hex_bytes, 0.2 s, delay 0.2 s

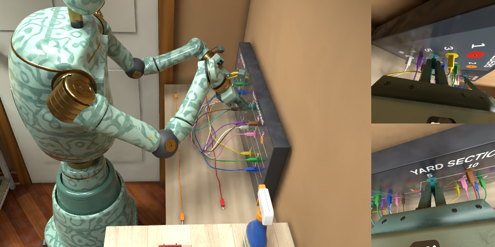R 250 801 1027, 71 70 4, 5 1 -100, 11. L 236 878 1306, 73 41 -54, 4 -82 -57, 11. Base. Camera 1026, 3 66 75, 100 -4 0

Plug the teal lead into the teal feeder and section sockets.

8277F8837800800800FFF8287FD836800800800FFF800800800
